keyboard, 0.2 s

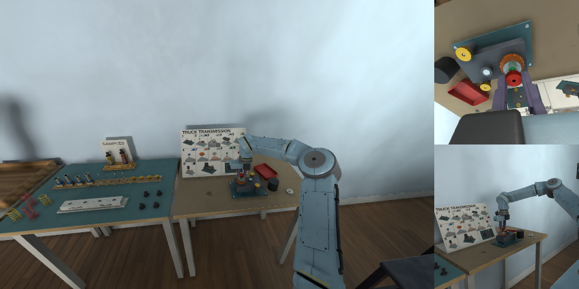R 145 569 650, 0 100 0, -100 0 -7, 23. Camera 1487, 0 51 86, 100 0 0

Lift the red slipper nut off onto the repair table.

> a1 r12 s1 x23
